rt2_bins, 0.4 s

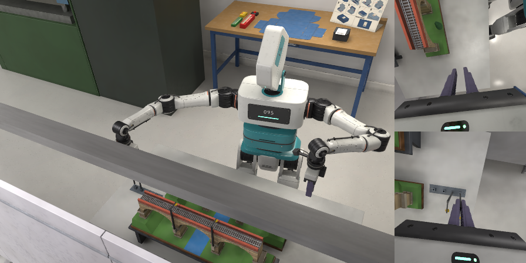R 461 -641 161, 3 0 -100, -17 -99 0, 5. L 440 239 223, 0 0 -100, -98 18 0, 21. Base. Camera 1513 180 1444, -71 -29 -64, -32 94 -8

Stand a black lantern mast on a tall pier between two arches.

0 128 128 199 128 128 128 246 128 128 128 128 128 128 212 128 128 128
